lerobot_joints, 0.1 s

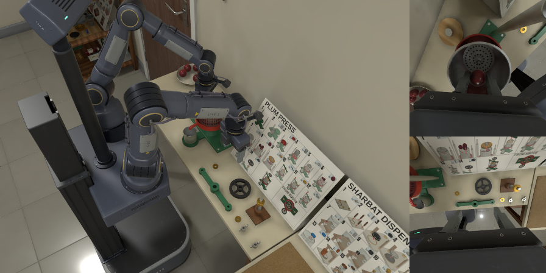R joints -58 7 -69 112 -15 62 -4, 359 -306 242, 0 0 -100, -1 -100 0, 74. L joints -33 41 -3 94 -18 57 -19, 441 4 170, 0 0 -100, -87 -49 0, 37. Torso joints 512. Base. Camera -111 -887 1236, 33 54 -78, 85 -53 -1
{"right_j1.pos": -57.8, "right_j2.pos": 6.7, "right_j3.pos": -68.9, "right_j4.pos": 112.1, "right_j5.pos": -15.2, "right_j6.pos": 62.4, "right_j7.pos": -3.6, "right_grip.pos": 68, "left_j1.pos": -32.6, "left_j2.pos": 40.6, "left_j3.pos": -3.3, "left_j4.pos": 94.4, "left_j5.pos": -18.1, "left_j6.pos": 56.7, "left_j7.pos": -18.9, "left_grip.pos": 34, "t1.pos": 512.1, "forward.pos": 0.0, "left.pos": 0.0, "turn_left.pos": 0.0}

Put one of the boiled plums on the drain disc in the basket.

{"right_j1.pos": -57.8, "right_j2.pos": 6.7, "right_j3.pos": -68.9, "right_j4.pos": 112.1, "right_j5.pos": -15.2, "right_j6.pos": 62.4, "right_j7.pos": -3.6, "right_grip.pos": 68, "left_j1.pos": -32.0, "left_j2.pos": 42.8, "left_j3.pos": -3.7, "left_j4.pos": 96.0, "left_j5.pos": -18.8, "left_j6.pos": 52.7, "left_j7.pos": -18.4, "left_grip.pos": 33, "t1.pos": 512.1, "forward.pos": 0.0, "left.pos": -0.1, "turn_left.pos": 0.0}
